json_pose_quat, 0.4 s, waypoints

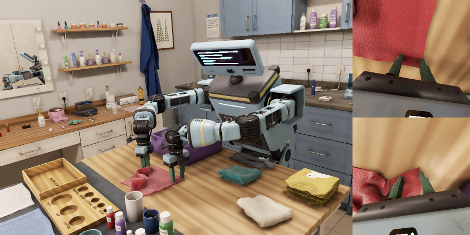R 618 -187 16, -1 0 -100, -82 -58 1, 41. L 589 21 16, 1 0 -100, -100 4 -1, 42. Base. Camera 1298 904 619, -61 -74 -27, -76 65 -7
{"right": {"position": [0.618, -0.187, 0.016], "rotation": [0.001, 0.888, -0.460, -0.004], "gripper": 0.041}, "left": {"position": [0.589, 0.021, 0.016], "rotation": [0.002, -0.693, 0.721, -0.002], "gripper": 0.042}, "base": [0.000, 0.000, 0.000]}

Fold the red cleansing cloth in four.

{"right": {"position": [0.618, -0.188, 0.012], "rotation": [0.003, 0.888, -0.460, -0.008], "gripper": 0.035}, "left": {"position": [0.589, 0.021, 0.012], "rotation": [0.002, -0.693, 0.721, -0.003], "gripper": 0.034}}
